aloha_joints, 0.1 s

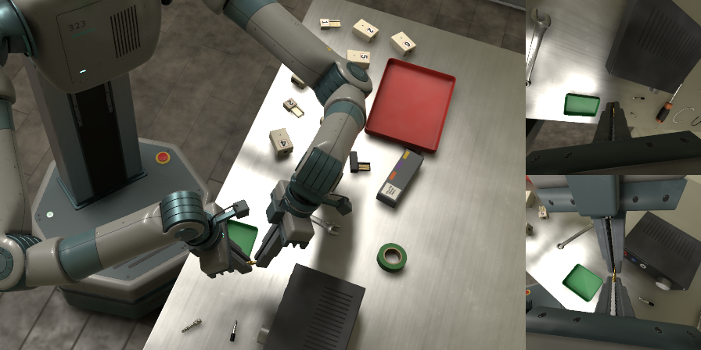R joints 65 21 -56 100 -111 90 3, 644 11 84, 17 41 -90, 90 -42 -2, 8. L joints 68 24 -55 90 81 -95 -58, 659 46 96, -1 -40 -92, 90 -41 17, 5. Torso joints 675. Camera 1147 -382 1393, -42 35 -84, 56 82 6
[1.192, 0.413, -0.957, 1.566, 1.422, -1.652, -1.012, 0.04, 1.129, 0.365, -0.981, 1.750, -1.943, 1.565, 0.046, 0.06, 0.675]

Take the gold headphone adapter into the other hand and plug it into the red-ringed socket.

[1.192, 0.413, -0.957, 1.565, 1.425, -1.654, -1.021, 0.17, 1.128, 0.365, -0.981, 1.751, -1.944, 1.564, 0.047, 0.00, 0.675]
